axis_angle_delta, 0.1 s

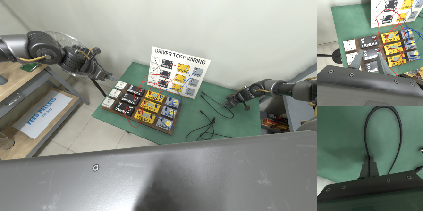R 472 -541 14, 18 18 -97, -71 70 0, 3. L 585 221 273, 33 -43 -84, -79 -62 0, 41. Base. Camera 116 -6 729, 48 -4 -87, -9 -100 0

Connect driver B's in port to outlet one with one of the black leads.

right position: 0.0 0.0 0.3; gripper: 0.0
base: 0.0 0.0 0.0
